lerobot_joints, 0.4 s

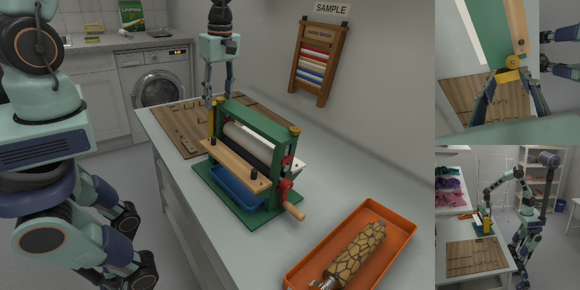R joints -27 26 -41 115 24 48 56, 453 -52 229, 0 1 -100, -100 -10 0, 59. Torso joints 396. Base. Camera 121 -639 519, 41 72 -56, 88 -48 1
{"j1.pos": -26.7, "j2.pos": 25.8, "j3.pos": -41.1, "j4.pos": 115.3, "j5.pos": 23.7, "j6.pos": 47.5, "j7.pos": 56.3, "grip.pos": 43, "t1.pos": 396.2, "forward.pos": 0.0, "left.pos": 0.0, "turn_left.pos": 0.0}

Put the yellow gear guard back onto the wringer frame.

{"j1.pos": -24.3, "j2.pos": 27.3, "j3.pos": -40.0, "j4.pos": 115.5, "j5.pos": 25.3, "j6.pos": 45.6, "j7.pos": 53.6, "grip.pos": 35, "t1.pos": 396.0, "forward.pos": 0.1, "left.pos": 0.0, "turn_left.pos": 0.0}
